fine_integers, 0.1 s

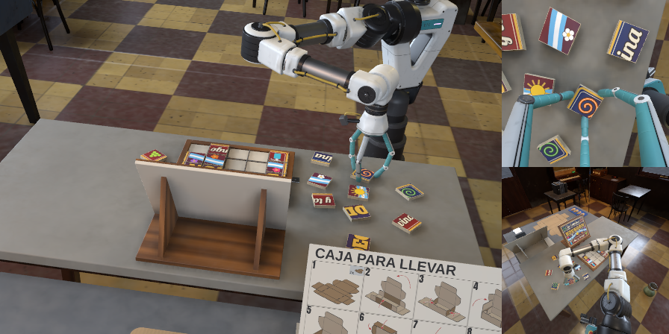R 356 -364 10, 0 0 -100, -57 82 0, 56, tips 0 -32 198, 31 17 198, -32 17 198. Base. Camera 1506 -1296 936, -75 37 -54, 41 91 6
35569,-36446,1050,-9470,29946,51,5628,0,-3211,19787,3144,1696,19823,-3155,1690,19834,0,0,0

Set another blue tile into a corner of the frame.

35642,-36471,1323,-9469,29952,-10,4105,0,-2389,19622,1350,910,19521,-1355,890,19534,15,-19,2
